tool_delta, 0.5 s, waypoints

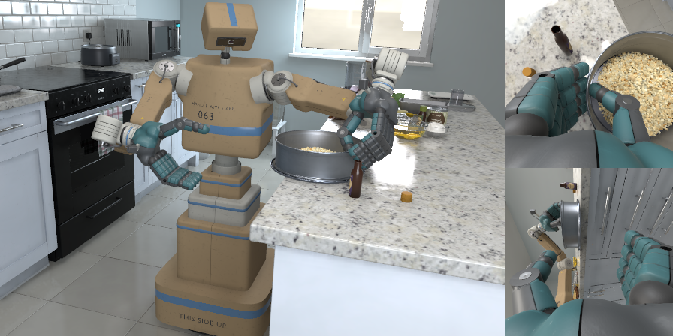R -142 399 1312, 97 19 -17, -19 98 0, 130, tips 0 -79 180, 43 76 184, 14 76 184, -14 76 184, -43 76 184. L 282 341 1192, -34 82 -46, -79 1 62, 0, tips 0 12 179, 43 -10 183, 14 -10 183, -14 -10 183, -43 -10 183. Camera 1324, 1 31 95, 100 -4 0

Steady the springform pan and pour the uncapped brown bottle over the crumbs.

R510451604510498504501t500500500i500500500m500500500r500500500l500500500 L514510508498500500501t500485492i500507497m500507497r500508497l500509496
